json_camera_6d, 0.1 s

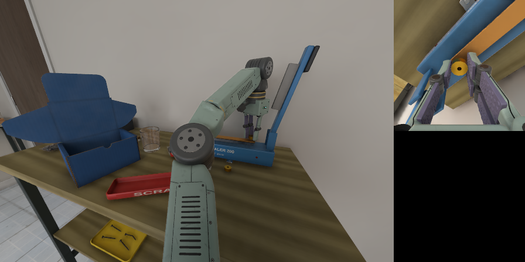R 228 15 543, 7 92 39, -44 -32 84, 24. Base. Camera 1385, 0 -94 -35
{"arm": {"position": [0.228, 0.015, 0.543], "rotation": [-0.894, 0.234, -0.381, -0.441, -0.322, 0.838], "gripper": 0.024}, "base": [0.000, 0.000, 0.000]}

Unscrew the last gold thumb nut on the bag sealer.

{"arm": {"position": [0.228, 0.009, 0.540], "rotation": [-0.894, 0.238, -0.380, -0.441, -0.322, 0.838], "gripper": 0.016}, "base": [0.000, 0.000, 0.000]}
